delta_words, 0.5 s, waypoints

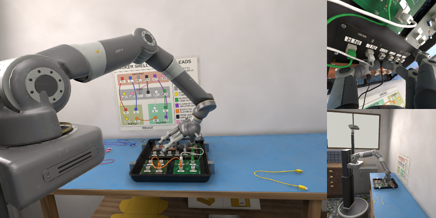R 45 388 885, -50 84 18, -82 -40 -40, 4, tips 0 -16 158, 30 94 177, 0 12 161, -30 94 177. Base. Camera 437, -2 19 98, 100 8 0

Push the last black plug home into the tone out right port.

R right 4 up 1 near 3 tipnear 5 ccw 6 tipleft 1 close 4t500506497i500500500m500491495r500499500 B500500500
